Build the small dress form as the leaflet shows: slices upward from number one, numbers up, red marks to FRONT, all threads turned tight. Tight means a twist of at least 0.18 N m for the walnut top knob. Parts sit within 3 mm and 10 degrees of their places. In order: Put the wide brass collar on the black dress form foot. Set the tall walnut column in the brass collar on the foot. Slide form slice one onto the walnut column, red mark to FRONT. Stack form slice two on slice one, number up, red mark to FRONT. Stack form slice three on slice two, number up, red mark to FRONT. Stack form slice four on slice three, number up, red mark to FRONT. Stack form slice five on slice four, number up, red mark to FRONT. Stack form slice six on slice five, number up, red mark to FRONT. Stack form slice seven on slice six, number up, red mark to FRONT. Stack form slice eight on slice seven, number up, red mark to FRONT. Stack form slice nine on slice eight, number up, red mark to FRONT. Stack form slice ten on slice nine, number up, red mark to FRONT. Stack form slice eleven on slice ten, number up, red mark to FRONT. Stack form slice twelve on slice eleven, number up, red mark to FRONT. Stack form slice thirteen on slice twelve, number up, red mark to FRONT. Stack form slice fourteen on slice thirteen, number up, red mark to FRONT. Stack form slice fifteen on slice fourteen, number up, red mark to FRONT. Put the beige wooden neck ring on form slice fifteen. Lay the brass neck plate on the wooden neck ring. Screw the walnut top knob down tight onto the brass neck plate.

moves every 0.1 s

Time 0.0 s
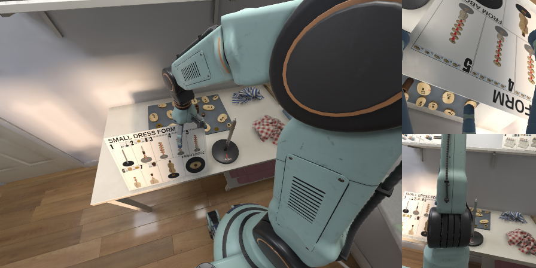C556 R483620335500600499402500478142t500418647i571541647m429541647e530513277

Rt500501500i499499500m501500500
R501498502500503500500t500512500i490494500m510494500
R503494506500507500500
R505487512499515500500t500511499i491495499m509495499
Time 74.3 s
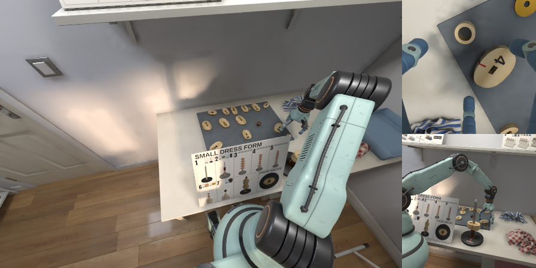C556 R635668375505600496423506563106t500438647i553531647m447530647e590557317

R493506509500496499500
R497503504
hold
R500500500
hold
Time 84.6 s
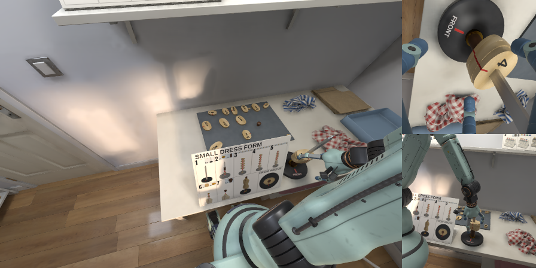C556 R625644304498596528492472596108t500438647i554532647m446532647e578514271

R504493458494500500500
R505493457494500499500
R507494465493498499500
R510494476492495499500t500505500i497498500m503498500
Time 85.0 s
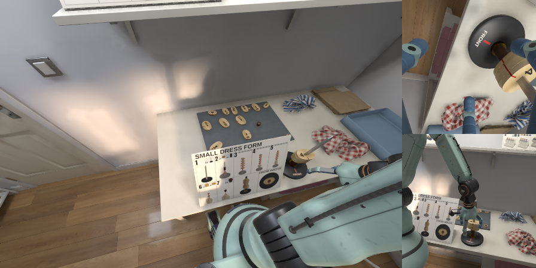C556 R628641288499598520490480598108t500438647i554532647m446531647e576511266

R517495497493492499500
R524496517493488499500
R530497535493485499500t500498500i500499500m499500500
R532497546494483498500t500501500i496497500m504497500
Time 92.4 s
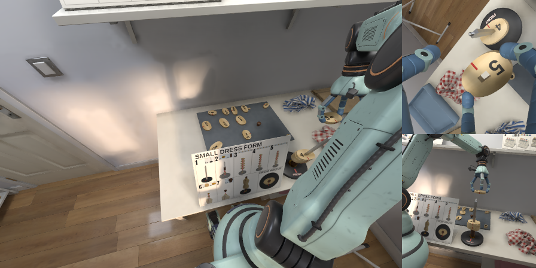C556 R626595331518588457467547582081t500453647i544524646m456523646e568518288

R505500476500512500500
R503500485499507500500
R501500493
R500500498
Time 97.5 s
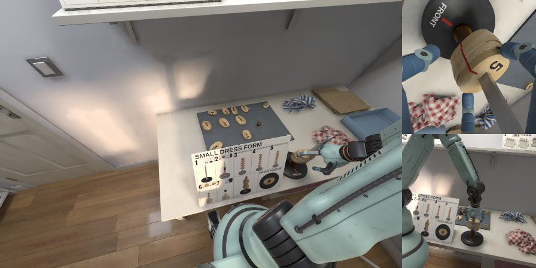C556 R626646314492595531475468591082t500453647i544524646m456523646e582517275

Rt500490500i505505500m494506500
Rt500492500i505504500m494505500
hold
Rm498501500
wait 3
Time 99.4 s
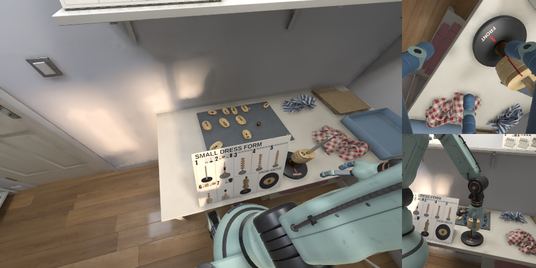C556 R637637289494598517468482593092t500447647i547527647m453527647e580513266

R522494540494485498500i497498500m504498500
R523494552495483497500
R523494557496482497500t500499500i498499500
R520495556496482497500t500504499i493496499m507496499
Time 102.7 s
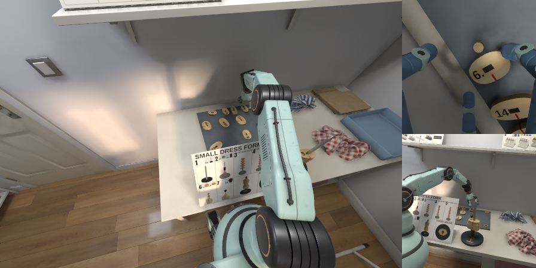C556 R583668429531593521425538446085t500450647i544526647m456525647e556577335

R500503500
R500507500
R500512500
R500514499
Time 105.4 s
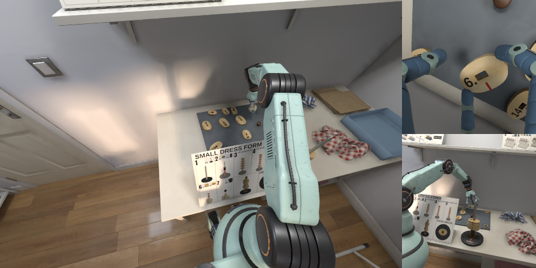C556 R590656409537593497408537510067t500462646i539520646m462519647e557565331

R512473460499543500500
R511473460499543500500
R510473462500543501500
R510473462500543501500
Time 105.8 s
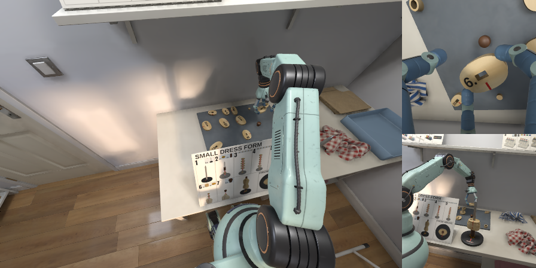C556 R594645391528593476432537564067t500462646i539520646m462519647e561556327

R509473462499543501500
R509473463499543501500
R509473464499544501500
R508473465499544501500
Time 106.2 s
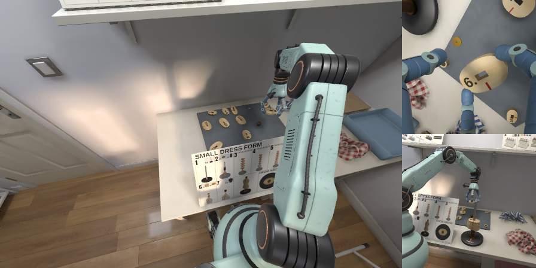C556 R597633375507593464484537592067t500462646i539520646m462519647e567547320

R508472465499544501500
R508473467500542501500
R508472467500543501500
R509473467499543501500
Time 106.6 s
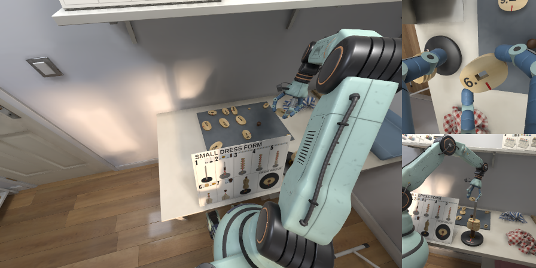C556 R600621361483593467542537583067t500462646i539520646m462519647e573536309

R509474469499542500500
R509473470500543500500
R510472470500542501500
R511472471500543501500
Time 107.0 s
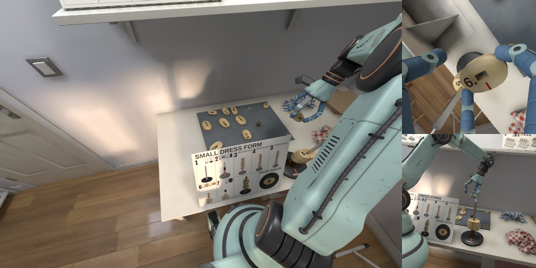C556 R604609348466593484583538540067t500462646i539520646m462519647e575524294

R511474472500542500500
R512476472500541500500
R513477471500542500500
R514481471500543500500
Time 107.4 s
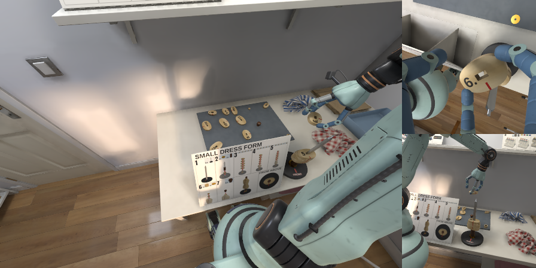C556 R609598336463593508591537482067t500462646i539520646m462519647e571514278

R515487471500542500500
R516494470500541501500
R516498470500540500500
R515499473499537500500
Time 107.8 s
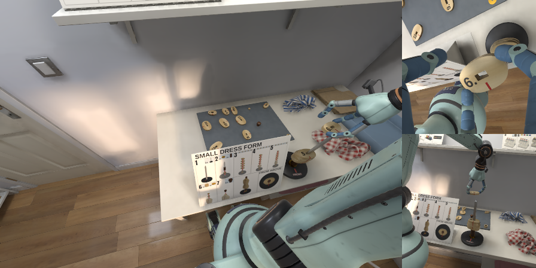C556 R616596324474592528563538432067t500462646i539520646m462519647e563509266

R514500476499532500500
R510500483500522500500
R506500489500514499500
R503500495499507499500
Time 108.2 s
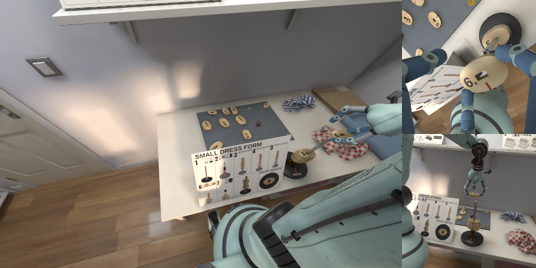C556 R620596318484592534540538416067t500462646i539520646m462519647e557507261

R501500499499502500500
hold
hold
hold
hold
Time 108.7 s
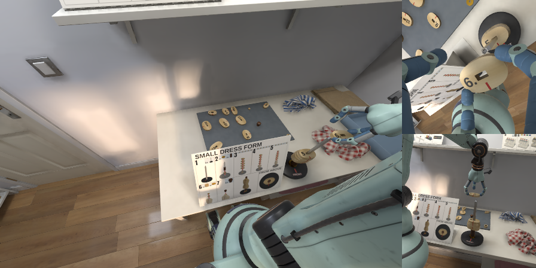C556 R621596318484593534539537416067t500462646i539520646m462519647e557507261

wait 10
R501502504
R502504508500499500500
R504506511500498499500
R504507512500498499500
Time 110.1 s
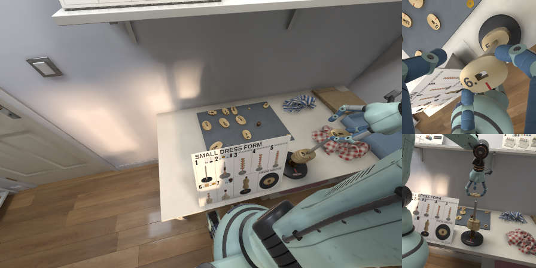C556 R622597320484593534541537417067t500462646i539520646m462519647e559507262

R503508509
R502508504
R501509501
R500510500
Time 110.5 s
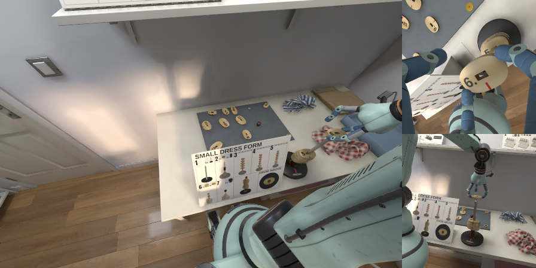C556 R623601323484593533542537417067t500462646i539520646m462519647e562508264

R499511500
R500512500
R500512500497499498500
R499511501493499497500
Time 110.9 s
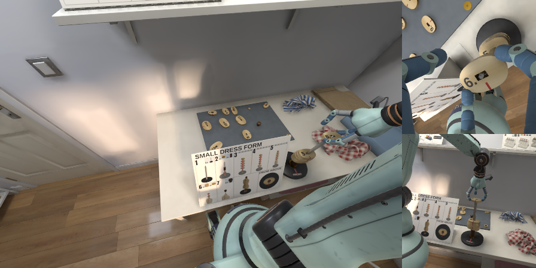C556 R622606323485594532542535417067t500462646i539520646m462519647e563509265

R498511503489500495500
R499511503486501493500
R499511503485500492500
R499512503484500491500
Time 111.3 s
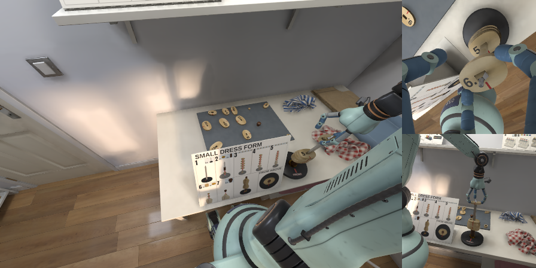C556 R622611323493599513545514412067t500462646i539520646m462519647e564510269

R499512503484500491500
R499512503485500492500
R499512503485500492500
R499513502485501492500
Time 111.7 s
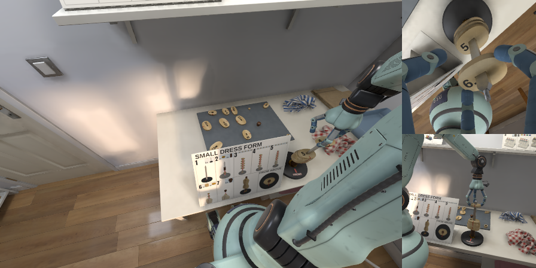C556 R622617324506599489545488412066t500462646i538520646m462519647e565512276

R499512502484501492500
R500514502484500492500
R500519502488500493500
R500525502492500495500m507499499
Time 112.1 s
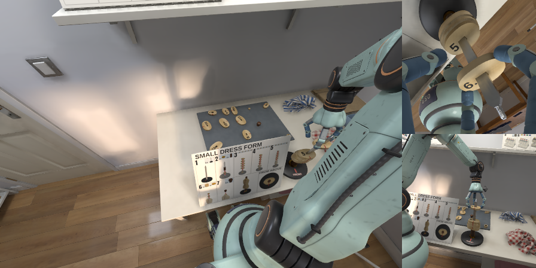C556 R622623324517593468542464417066t500462646i538520646m462519647e568517285

R500533501497500499500
R500539500501500501500
R501534500
R500526500502499501500
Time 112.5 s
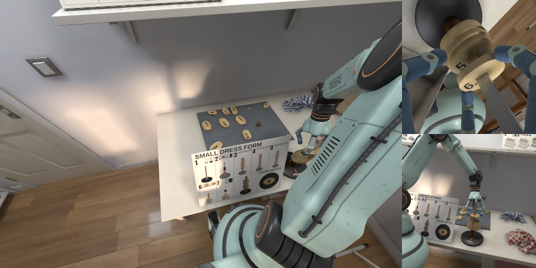C556 R622638324517592466541462417067t500462646i537520646m461520647e572522293

R500516501
R500509500501500500500
R500504500t500497501i498501500m504500500
Rt500491501i503504500m498503500
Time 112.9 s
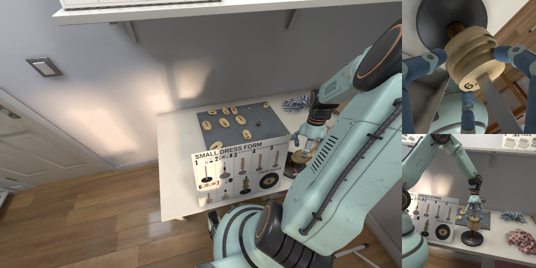C556 R622643324517593467542463417067t500461646i538520646m461520647e573523294

Rt500487501i507506501m494506500
Ri507506500m494506500
hold
Ri502501500
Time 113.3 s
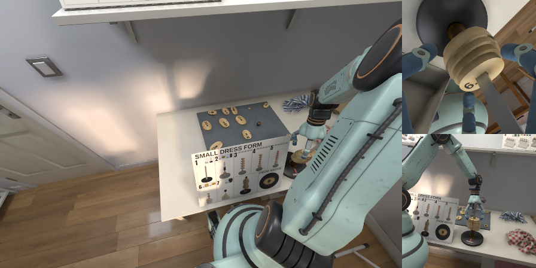C556 R622643324517593467542463417085t500449647i544525647m456525647e573523294

hold
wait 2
R500497501
R499494503
R496491508501500500500
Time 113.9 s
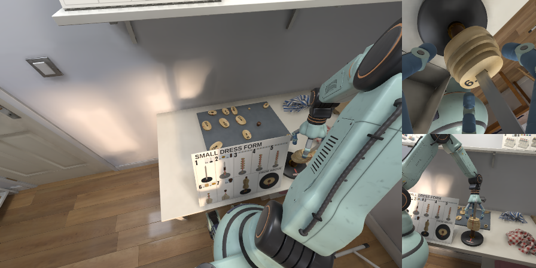C556 R621641325517593468542463417087t500449647i545526647m455526647e573523294

R492489516502500501500
R486488525503498502500
R479490531503496502500
R472496536503490502500t500504500i495497500m505497500
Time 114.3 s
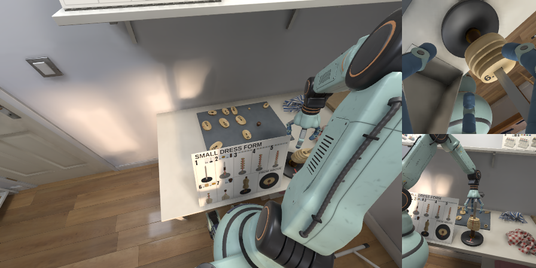C556 R614637336516595472547468418087t500449647i545526647m455526647e569523295

R465502536504484503500t500503500i497498500m503498500
R459508534504477503500t500504500i496497500m504497500
R455512531504471503500t500500499i500500499m500500499
R452515530503468504500i501500500m499500500
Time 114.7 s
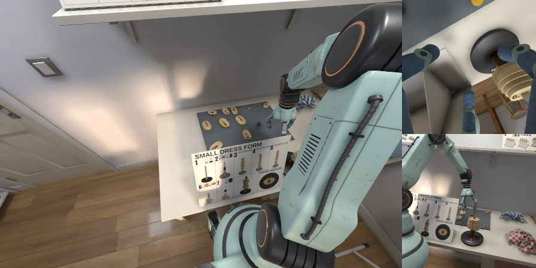C556 R596641351521597484575474439079t500452647i541523646m459524646e562523298

R453515530503468505500t500499500i501501500m499501500
R454515530502467505500
R456515529502467505500
R455515530502467506500
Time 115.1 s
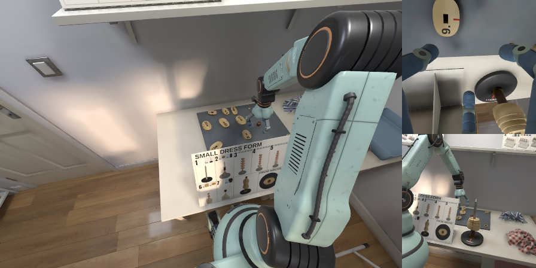C556 R576647365518598497597481483081t500451647i542524647m458524647e555526303

R456515529501467506500
R458515529500467505500
R458516530499467505500
R459515531499467505500
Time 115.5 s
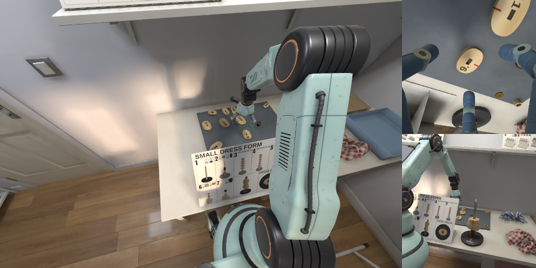C556 R557654378511599503594489531081t500451647i542524647m458524647e549532310

R460515531499467505500
R461515531498467505500
R461516531497467504500
R462515532497467504500
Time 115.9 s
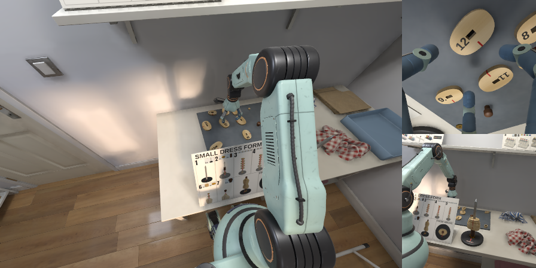C556 R542660389504600502573495568081t500451647i542524647m458524647e543543319

R462515533497467504500
R464515533496467503500
R466515532496468502500
R471513528497471501500
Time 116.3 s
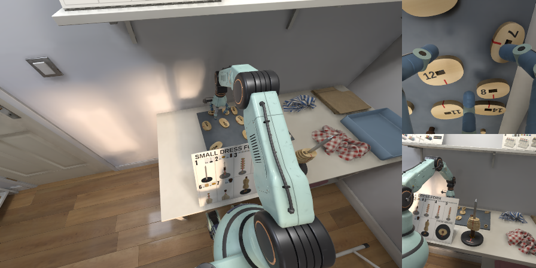C556 R526666404500600496531504595081t500451647i542524647m458524647e537562329

R477510523497475501500
R485506515498482501500
R492504509499489501500
R497501504
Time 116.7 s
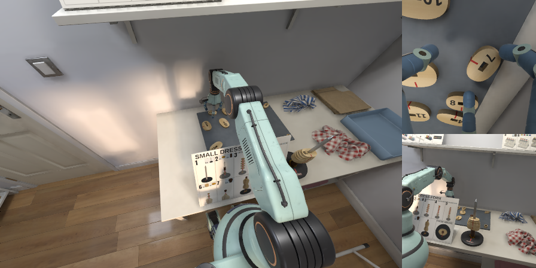C556 R519670411500600492502508600081t500451647i542524647m458524647e533578334

R499500501501499500500
R500499501
hold
hold
